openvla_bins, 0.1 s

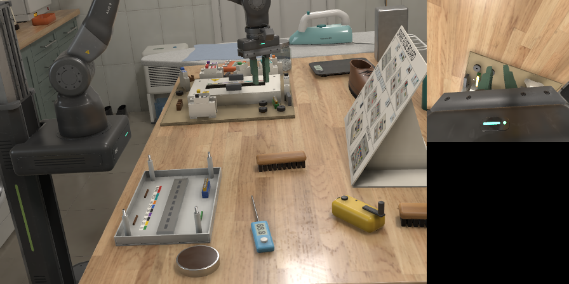R 136 -181 1614, 10 92 38, -93 22 -30, 22. Base. Camera 1460, -10 -92 -38

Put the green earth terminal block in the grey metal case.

136 122 144 128 138 132 52 128 128 128
